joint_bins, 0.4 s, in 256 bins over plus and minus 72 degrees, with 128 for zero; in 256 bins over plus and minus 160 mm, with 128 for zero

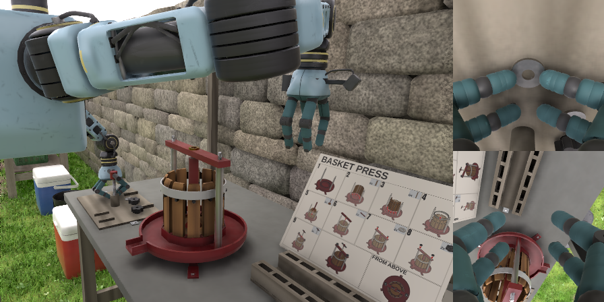R joints 104 66 -92 101 -82 100 15, 464 -327 371, 0 0 -100, -94 -34 0, 44, tips 18 -30 131, 19 30 131, -19 30 131, -19 -29 131. L joints 53 79 -102 78 -75 42 -15, 328 505 4, -1 -13 -99, 100 -7 0, 18, tips 19 17 109, 19 -18 109, -19 -15 109, -19 16 109. Torso joints 734. Base. Camera -33 -768 493, 56 80 -22, 82 -57 3

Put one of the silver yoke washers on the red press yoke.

128 128 128 128 128 128 128 101 128 128 128 128 128 128 128 128 128 128 128 128 128 128 128 128 128 128 128 43 127 130 128 128 128 128 128 133 128 128 123 128 128 128 128 128
